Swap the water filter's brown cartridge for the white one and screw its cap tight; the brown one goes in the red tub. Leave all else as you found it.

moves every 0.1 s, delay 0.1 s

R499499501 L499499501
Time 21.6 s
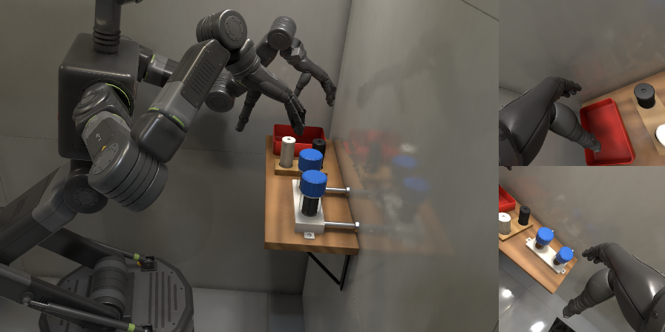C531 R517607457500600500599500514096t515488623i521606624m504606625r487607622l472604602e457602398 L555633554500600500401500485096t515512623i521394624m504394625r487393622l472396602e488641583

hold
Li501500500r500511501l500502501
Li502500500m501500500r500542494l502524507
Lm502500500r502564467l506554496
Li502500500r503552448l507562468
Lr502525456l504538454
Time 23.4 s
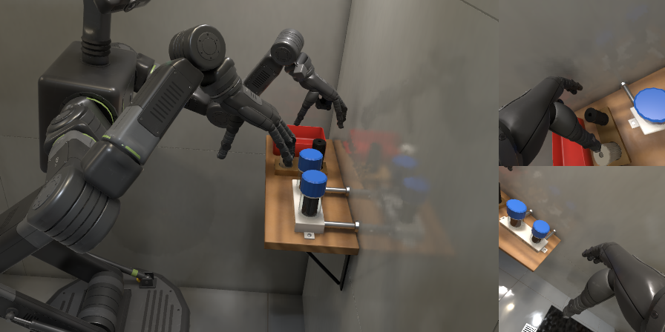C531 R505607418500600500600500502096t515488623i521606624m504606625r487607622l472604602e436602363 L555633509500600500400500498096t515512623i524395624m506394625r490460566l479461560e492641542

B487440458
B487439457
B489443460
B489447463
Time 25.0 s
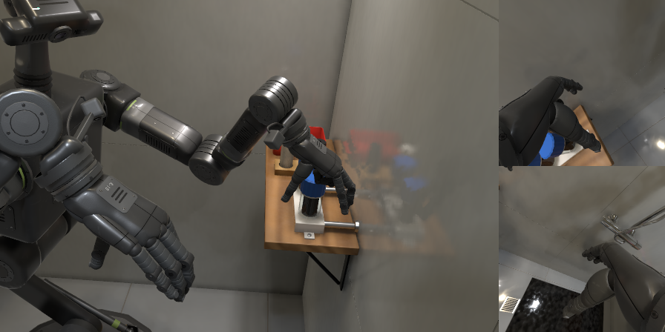C531 R471607350500600500598500479096t515488623i521606624m504606625r487607622l472604602e395602316 L540633427500600500402500521096t515512623i524395624m506394625r490460566l479461560e488641478

hold
L500495515t500496501i500507501m500504500e506497514
L501491528500501500500t500491501i500512501m500509500e511493531
L503490544500505500500t500489501i500509501m500512500e514492550
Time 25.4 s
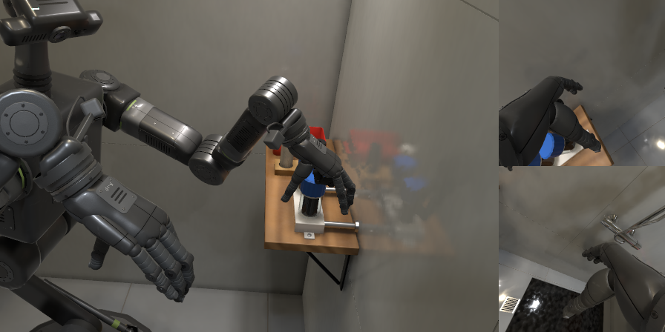C531 R471607350500600500598500479096t515488623i521606624m504606625r487607622l472604602e395602316 L541632430500600500402500521096t515510624i524399625m506396625r490460566l479461560e490640484

L503492551499510500500t500494500i500505500m500510500e511492561
L503496556500514500500t500495500i500503500m500505500e507492569
L503497555500516500500t500496501i500502500e501490571
L503499554500517500500t500487501i500506500m500505500r500500498l500499498e496492564
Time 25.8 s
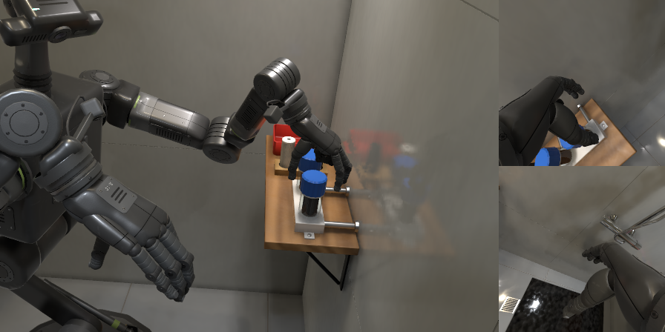C531 R471607351500600500598500479096t515488623i521606624m504606625r487607622l472604602e395602316 L543630450500600501406500534078t515501624i524407626m506407625r490460566l479461560e494637509

L503498555499517501500t500497500i500501500m500501500r500500499l501500500e491498554
R499499500 L503499555499518501500t500493500i500503500m500504500r500500498l500500499
L504499556499518500500t500505499i500498500m500498500r500500501l500500501
L504499554500517500500
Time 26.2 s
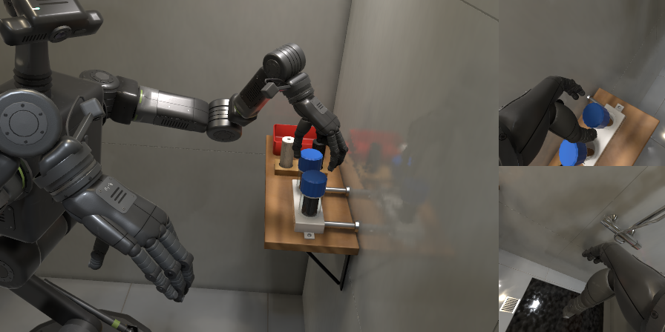C531 R471607350500600500598500479096t515488623i521606624m504606625r487607622l472604602e395602316 L546630470500600500417500555068t515493625i524410626m506410625r490460565l479461559e491637528

L503499552500516500500
L502499542500513500500
L502499532500510500500
L501499518500506500500
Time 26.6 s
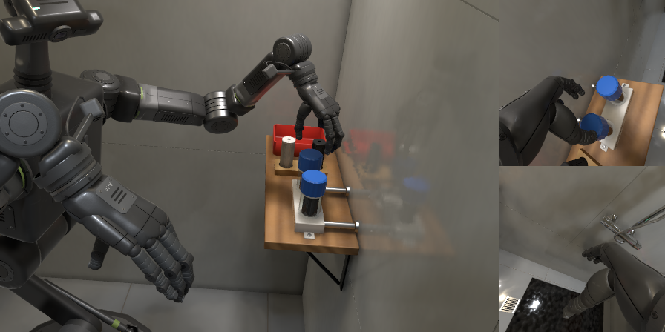C531 R471607350500600500598500479096t515488623i521606624m504606625r487607622l472604602e395602316 L548630489500600500429500571074t515498624i524409626m506408625r490460566l478461559e488636538

hold
hold
hold
hold
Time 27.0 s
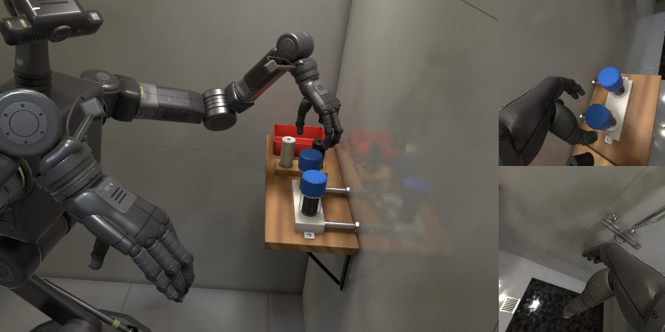C531 R471607350500600500598500479096t515488623i521606624m504606625r487607622l472604602e395602316 L548630492500600500432500574074t515498624i524409626m506408625r490460566l478461559e487636539

hold
L498498501
hold
hold
hold
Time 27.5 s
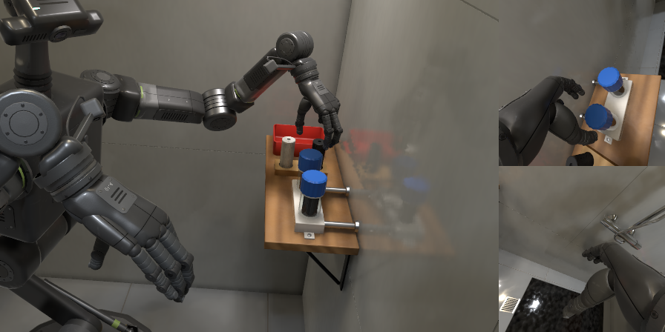C531 R471607350500600500598500479096t515488623i521606624m504606625r487607622l472604602e395602316 L548630492500600500432500573074t515498624i524409626m506408625r490460566l478461559e487636539

L499499500500519500500t500499500i500501500m500502500e503492499
L499499500500538500500e505481500
L499499501500549500500e509470498
L499500501500548500500e508467496
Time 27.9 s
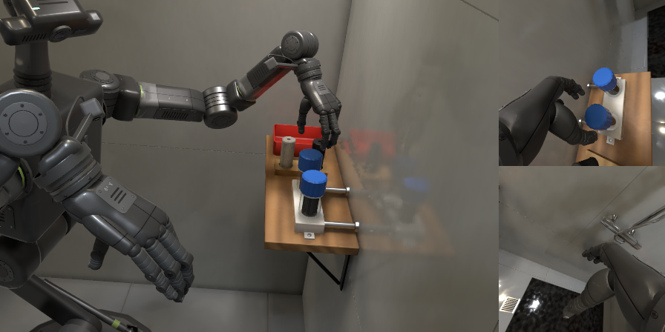C531 R471607350500600500598500479096t515488623i521606624m504606625r487607622l472604602e395602316 L548630491500600500459500591072t515497624i524410626m506409625r490460566l478461559e489630538

L499504501500536500500e506474496
L500510500499524500500e503485497
L500516501500517500500e502496496
L500520501500518500500e503501492
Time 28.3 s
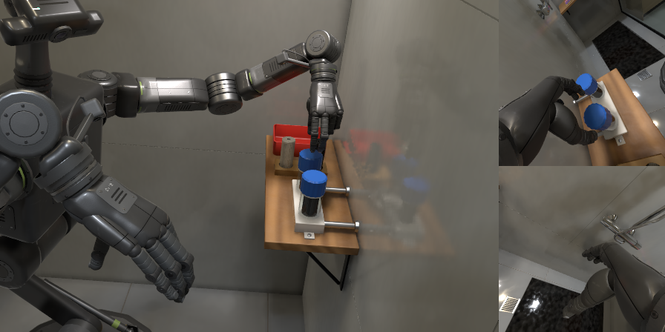C531 R471607350500600500598500479096t515488623i521606624m504606625r487607622l472604602e395602316 L548633491500600500502500600072t515497624i524410626m506410625r490460566l478461559e491623537

L500523500500519500500e504501490
L500524500500518500500e503499492
L499520501500515500500e502499494
L498515501500512500500t500496500i500502500m500503500
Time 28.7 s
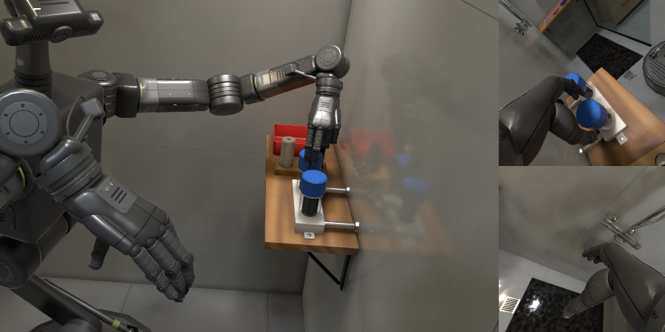C531 R471607350500600500598500479096t515488623i521606624m504606625r487607622l472604602e395602316 L549642491500600500527500596072t515497624i524410626m506410625r490460566l478461559e492623534

L499508501t500494500i500504500m500505500
L499504500t500494500
L499501501t500494500i500504500m501505500
Lt500495500i500504500m501505500
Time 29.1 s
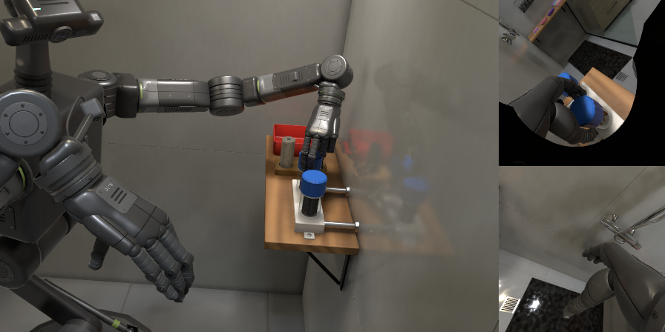C531 R471607350500600500598500479096t515488623i521606624m504606625r487607622l472604602e395602316 L548645491499600500534500594063t515491624i524413626m506414625r490460566l478461559e492623533

Lt500495500i500504500m500505500
R499499501 Lt500501500i500504500m500505500
Lt500501500i500505500m500501500
L499499500500496499500i500505500
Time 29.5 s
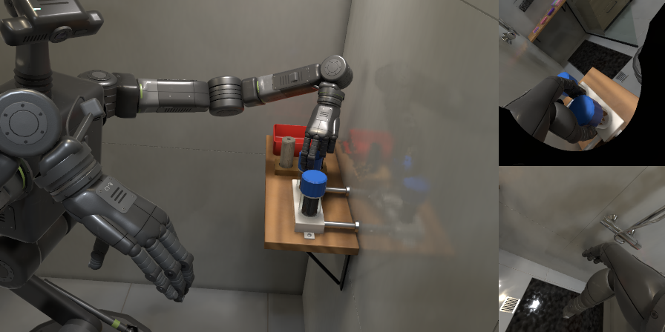C531 R471607350500600500598500479096t515488623i521606624m504606625r487607622l472604602e395602316 L548645492499600500534500594056t515489624i524418626m506419626r490460566l478461559e492623533

L499499501500488499500t500499500i500500499
L499499502500475500500t500487499i499504499m500506498r500500499l501500499
L500498501500462500500t501475497i499511499m499512498r500500497l501500497
L499499501500452500500t503467493i498516498m499516496
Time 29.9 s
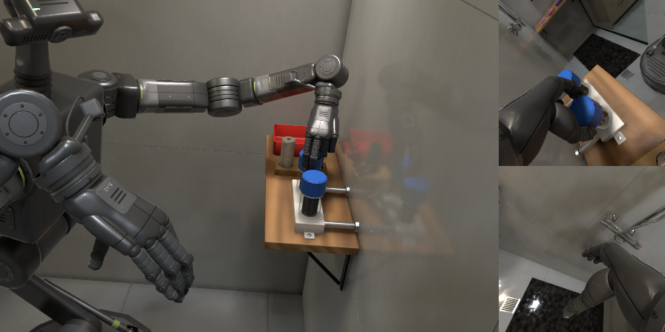C531 R471607350500600500598500479096t515488623i521606624m504606625r487607622l472604602e395602316 L548645492500600501513499599053t513488624i524419625m507420625r490460566l479461559e488628540

L499498501499444500500t506469494i498516498r500500497
L499498501499439500500t511467493i497517497m499518496r500500497l501500498
L499498500500437500500t512468493i497518497l501499498e481502525
L498499499500438500500m500517496r500500497l500500498
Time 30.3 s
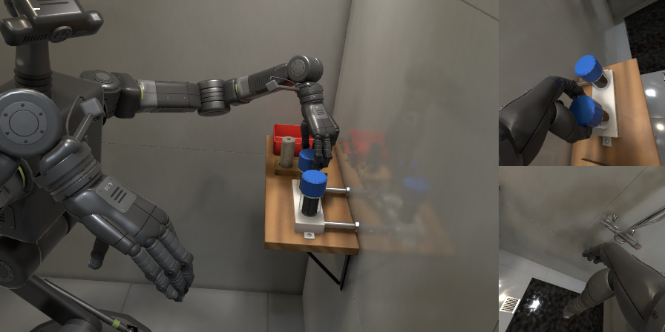C531 R471607350500600500598500479096t515488623i521606624m504606625r487607622l472604602e395602316 L549645492500600501442499581050t513486624i524421625m505422625r490460562l479460556e480632553

L498499498500438500500r500500497l500500498
L498499498500439500500t502483498i499509499m500508498r500500499l500500499
L499499497500438500500t499500500i501500500m499500500r500500501l500500501
L499499497500437500500i501500500m500499500
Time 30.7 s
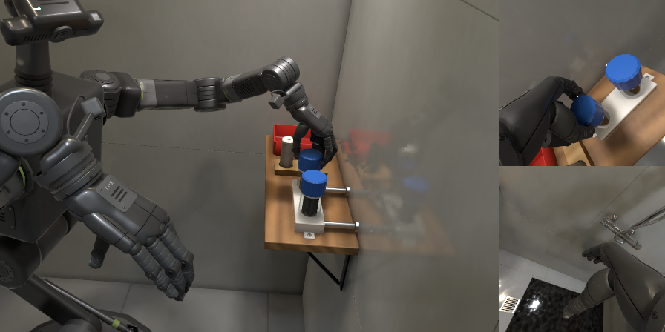C531 R471607351500600500598500479096t515488623i521606624m504606625r487607622l472604602e395602316 L548645492499600500401499512051t514487624i524420625m505422625r490460560l479460554e482631550

L499499498500437500500i500501500m501500500e526488462
L499499497501442500500t503496500i499500500r500499505l500501505e523466469
L499498499501451500500t504490499i499503500m501505499r500499504l501501504e517445479
L498498501501459501500t503483498i499507499m500510498r500499501l501500501e511438483
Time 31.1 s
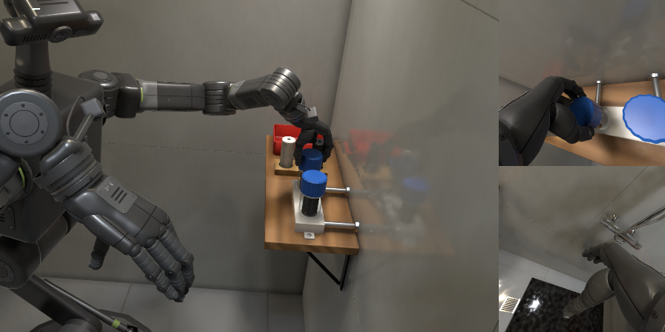C531 R471607350500600500598500479096t515488623i521606624m504606625r487607622l472604602e395602316 L549645491500600499422500438054t513489624i524420625m506418626r490460563l478461557e490621539

L498498502500460501500t503477496i499511498m500515496r500500497l501499497e508441479
L499499501500456501500t501478497i499511499r500500497e508445468
L499498501500457500500t500481497i499510499m500514497r500500497l500500498e506454465
L498497501501472500500t499482497i499509499m500511498r500500497l500500498
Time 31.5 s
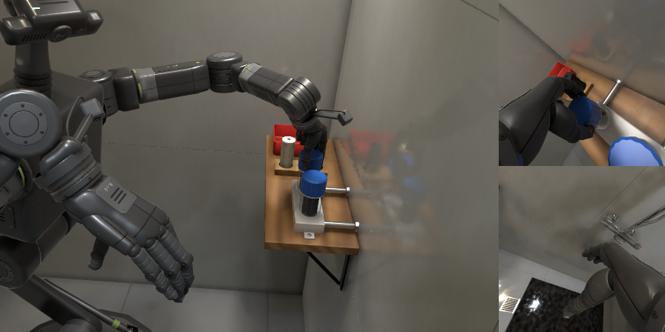C531 R471607350500600500598500479096t515488623i521606624m504606625r487607622l472604602e395602316 L549645491500600500467500406051t515486624i524421625m506419625r490460562l479460556e492599528

L498497501500489500500t499484498i499507499m500510498l500500498
L498498501t500486498m500509498r500499497l500499498
Li499506499m500511498l500499498
Lt499488499i499505500m500510499
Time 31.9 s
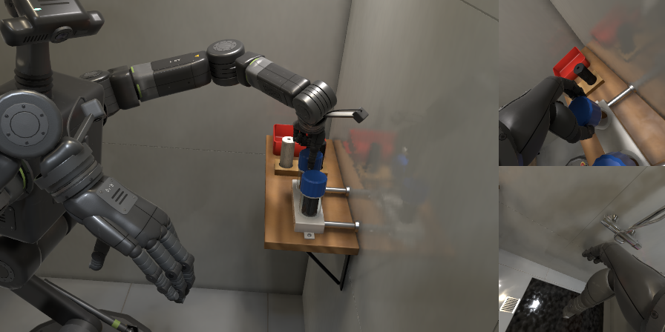C531 R471607350500600500598500479096t515488623i521606624m504606625r487607622l472604602e395602316 L549645492500600500484500401052t514487624i525421625m506419625r490459558l479460553e493597526

Lt500494500i500502500m500504500
L498497501t499500500i500499500m500499500r500501501l500501501e499495499
L497497501t500501500e499494499
Lt500501500i500498500m500498500e500495498
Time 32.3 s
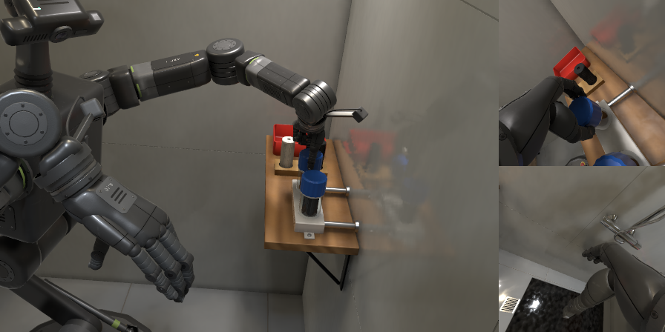C531 R471607350500600500598500479096t515488623i521606624m504606625r487607622l472604602e394602316 L548645492500600500484500401055t514489624i525419625m506418626r491460558l478460553e492596526

L499498501500512500500t500502500i500498500m500498500e495490507
L500499501500528500500t500504500i500496500m500496500
L499499501500543500500t500507500i499493500m500493500r500500502l500500502e484490534
L499500502500552500500t500505500m500495500l501501503
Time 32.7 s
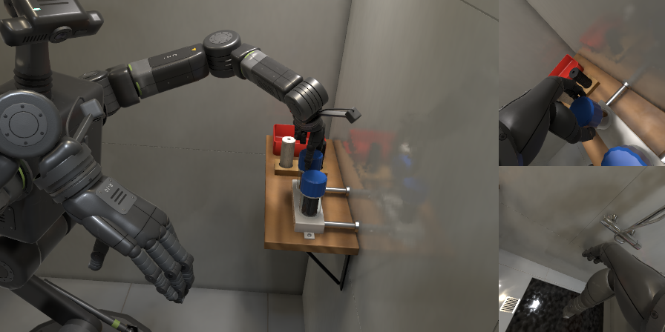C531 R471607350500600500598500479096t515488623i521606624m504606625r487607622l472604602e395602316 L548645492500600500454500411063t514493624i525415625m506414626r491460559l478460554e489592533

L499499501500557500500r499499504l501502503e477500545
L499499501500558500500t501501500r499500504l501501503
L499499500499558500500t501500500r500500504
L499499501499557500500r500500502e475514540
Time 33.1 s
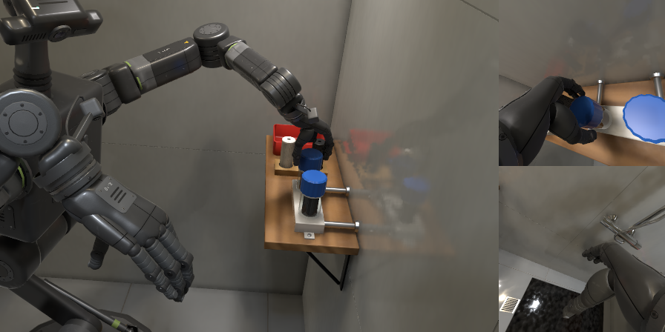C531 R471607350500600500598500479096t515488623i521606624m504606625r487607622l472604602e395602316 L548645492499600500405500468069t515495624i524411625m506411626r490460564l479462558e481594550

L500499501499556500500r500500502l500500501
L500498501499553500500
L500499501499550500500l500499501
L500499501499548499500l500499501
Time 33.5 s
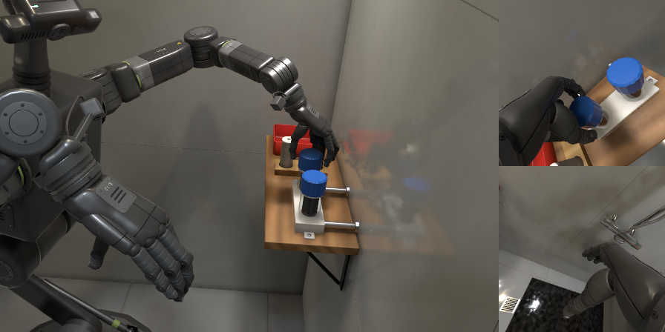C531 R471607350500600500598500479096t515488623i521606624m504606625r487607622l472604602e394602316 L548645492499600501408499539069t515495624i524411625m506411626r490460566l479462559e474600561

L500499501499549499500
L500499501500549500500
L500498500500549500500e516518486
L499499500500548500500
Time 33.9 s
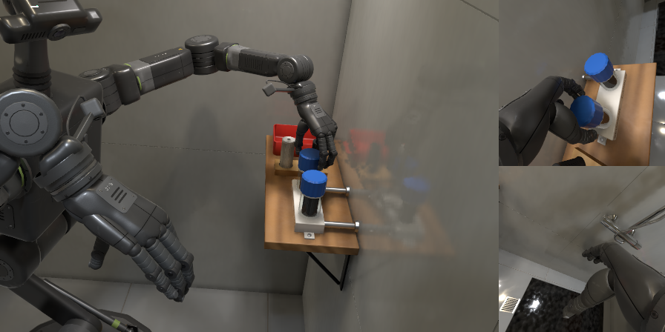C531 R471607350500600500598500479096t515488623i521606624m504606625r487607622l472604602e394602316 L548644492500600501451499587069t515495624i524411625m506411626r490460566l478461559e477606559

L499500500499546500500t500499500i500501500m500501500
L499499500499534499500t500493500i500507500m500507500
Lt500497500i500501500m500504500
Lt500490500i499505500m500505499r500500499l500500499
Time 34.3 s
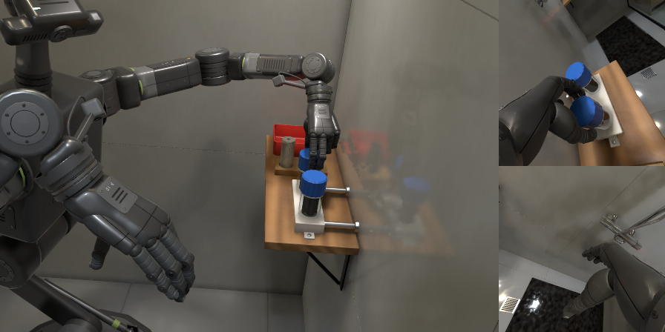C531 R471607350500600500598500479096t515488623i521606624m504606625r487607622l472604602e395602316 L548645492500600499494501600061t515491624i524415625m506416626r490460566l478461559e483609551

L498499501501500500500t500498500i500503500m500503500r500500501l501500500
Lt500496500i500505500m500505500
Lt500502500i500505500r500500501
Lt501489499i499505500m500505499r500500499l500500499
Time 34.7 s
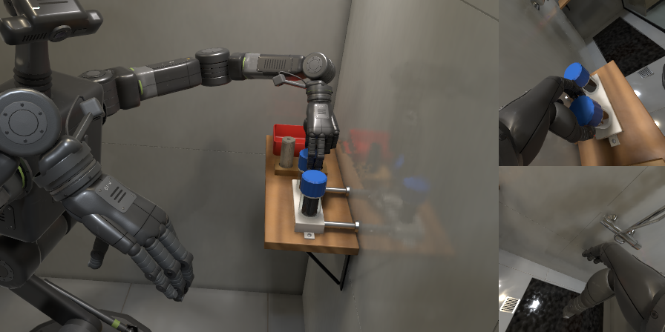C531 R471607350500600500598500479096t515488623i521606624m504606625r487607622l472604602e395602316 L548645492500600500495500600055t515489625i524419625m506419626r490460566l479461559e483609551

L499499501500495500500t501476496i499510499m500510497r500500497l500500497
L499499501500481500500t502467493i499513498m500513496
L500499501500465500500t502471494i499512498m499512497r500500497l501500497
L500499501500455500500t502473494i499513498m499513497r500500497l501499498e477491525
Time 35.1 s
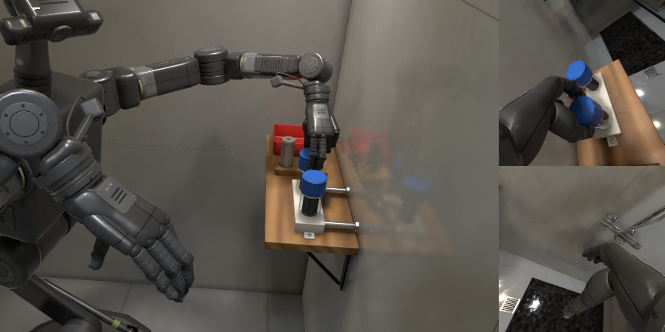C531 R471607350500600500598500479096t515488623i521606624m504606625r487607622l472604602e395602316 L548645492499600501472499596051t515486624i524420625m507419625r490460563l479461557e480609556

L499499501500451499500t502478496i499511499m499511498l501499498
L499499500500451499500t501481497i499510499m500510498r500500497l500500498
L500499500500451500500t501484498i499508499m500509499l500500498
L500499500499451500500t500486498i499507499m500507499r500499497l500500498
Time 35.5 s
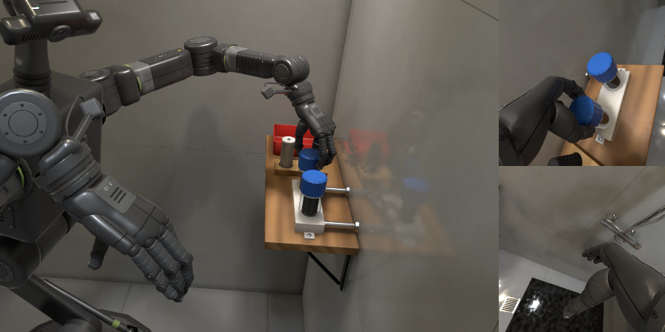C531 R471607350500600500598500479096t515488623i521606624m504606625r487607622l472604602e395602316 L548645492500600501420500560052t515487624i524420625m506419625r490460560l479460554e474605562

L500499500500449500500t500488499i499506500r500499497l500499498
L500499500500447500500i499505500m500506499e513485483
L500499501500445500500t501487499i499506500r500499498l500499499
L500499501500443500500t502485498m500507499l500499499
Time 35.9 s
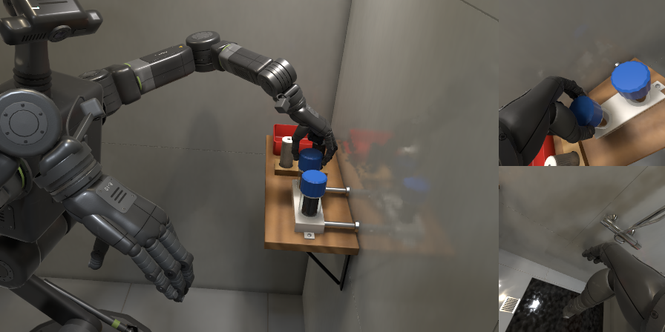C531 R471607350500600500598500479096t515488623i521606624m504606625r487607622l472604602e395602316 L548645492500600500400500494053t514487624i524420625m507419625r490459557l479459552e478599556

L500500501500442500500t502484498i499507499e526489461
L500500501500442500500r499499499
L499499501500442500500e525490452
L499500500500443500500e520483450
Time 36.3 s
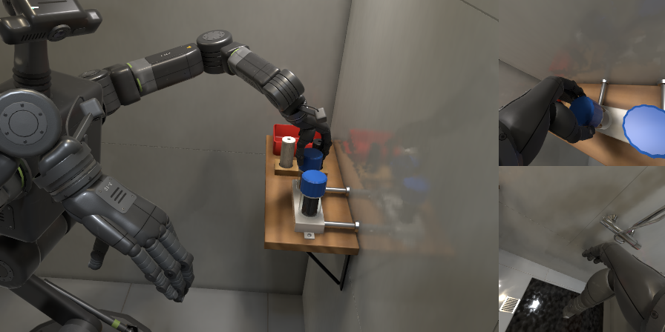C531 R471607350500600500598500479096t515488623i521606624m504606625r487607622l472604602e395602316 L548645492500600500433500425052t515487624i524420625m507420625r490458556l478458551e487596539

L499500500500449500500e514475451
Re496497500 L499499501500459500500t501491500i500504500m500504500e507477459
L499498501500477500500t501499500i500501500m500501500
Lt501501500i500499500m500499500
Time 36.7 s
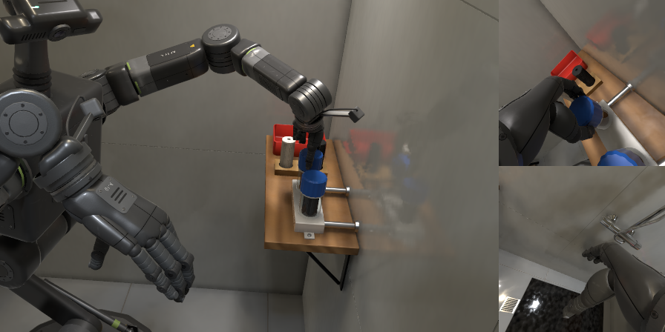C531 R471607350500600500598500479096t515488623i521606624m504606625r487607622l472604602e394602316 L548644492500600500483501401053t514488624i524420625m507419626r490458556l478458551e490588524

Lt500502500i500499500
L499499501499506500500t500502500i500498500m500498500
L499499501499521500500t500502500i500497500m500498500
L499499501500537500500t501506500i500493500m500493500r500501502l500501501e487493529
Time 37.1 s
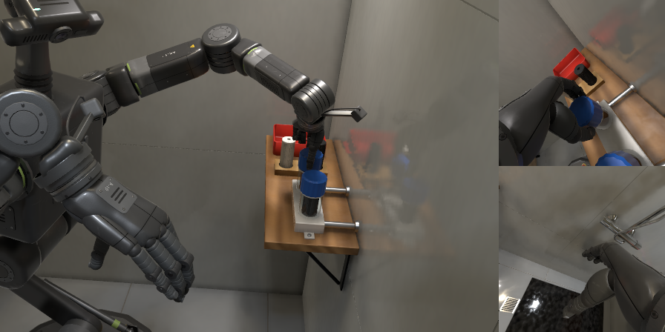C531 R471607350500600500598500479096t515488623i521606624m504606625r487607622l472604602e394602316 L548644491500600500473500404058t514490624i524417625m507417626r490458556l478458551e490588526

L499499502500549500500m500494500r500501504l501503503
L499499501500554500500l501502505
L499499501499557500500r500501506l500501503e476504547
L499499501499558500500l500500502
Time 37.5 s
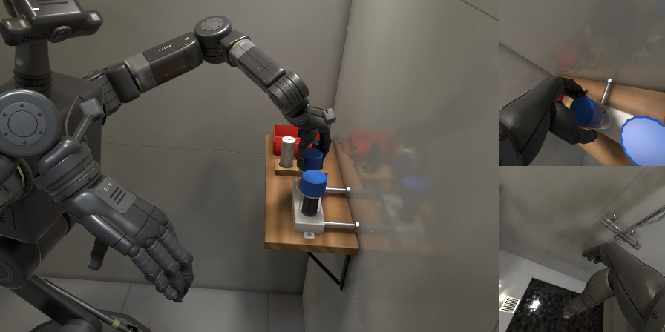C531 R471607350500600500598500479096t515488623i521606624m504606625r487607622l472604602e394602316 L548644492500600500417500444069t515495624i524412625m507411626r490459561l478461555e483587543

L499499501500558500500r500501505l500500502
L499499501500557500500i499500500r500500502
L500499501499554500500r500500502l501500502e481517529
Re502501500 L500499501499551500500l501500502
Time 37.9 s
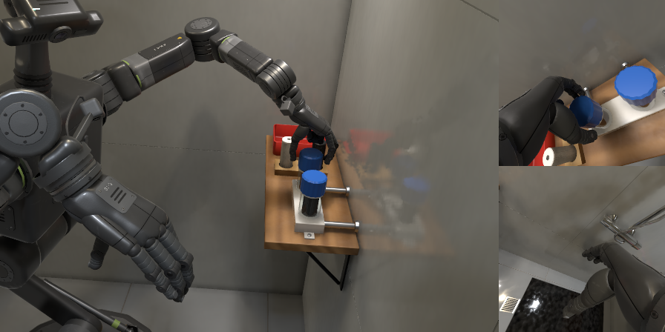C531 R471607350500600500598500479096t515488623i521606624m504606625r487607622l472604602e394602316 L548644492499600501401499517069t515496624i524412625m507411626r490460565l478461557e475593558

L500499501499548500500
L500500501499547500500l500500502
L500498501499547500500l500500501e506524500
L500499501499548499500e515531492
